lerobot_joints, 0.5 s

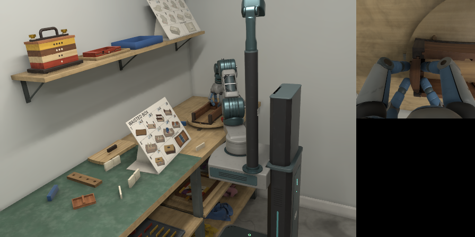R joints 58 2 40 70 -10 60 -96, 438 -577 90, 17 -11 -98, 71 71 4, 37, tips 0 -29 157, 27 0 156, 0 28 157, -30 0 158. Torso joints 577. Base. Camera -485 1410 817, 50 -79 -35, -86 -51 -9
{"j1.pos": 58.2, "j2.pos": 2.1, "j3.pos": 39.8, "j4.pos": 69.8, "j5.pos": -10.3, "j6.pos": 59.6, "j7.pos": -95.6, "grip.pos": 23, "thumb_x.pos": 0.0, "thumb_y.pos": -28.7, "thumb_z.pos": 156.7, "index_x.pos": 27.3, "index_y.pos": 0.0, "index_z.pos": 155.9, "middle_x.pos": 0.0, "middle_y.pos": 27.8, "middle_z.pos": 156.7, "ring_x.pos": -29.5, "ring_y.pos": 0.0, "ring_z.pos": 157.5, "t1.pos": 577.4, "forward.pos": 0.0, "left.pos": 0.0, "turn_left.pos": 0.0}

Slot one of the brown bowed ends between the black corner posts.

{"j1.pos": 57.8, "j2.pos": 2.2, "j3.pos": 38.7, "j4.pos": 66.3, "j5.pos": -12.1, "j6.pos": 64.6, "j7.pos": -92.1, "grip.pos": 27, "thumb_x.pos": 0.0, "thumb_y.pos": -32.1, "thumb_z.pos": 156.8, "index_x.pos": 32.3, "index_y.pos": 0.0, "index_z.pos": 156.7, "middle_x.pos": 0.0, "middle_y.pos": 31.5, "middle_z.pos": 156.7, "ring_x.pos": -33.2, "ring_y.pos": 0.0, "ring_z.pos": 157.5, "t1.pos": 577.4, "forward.pos": 0.0, "left.pos": 0.0, "turn_left.pos": 0.0}
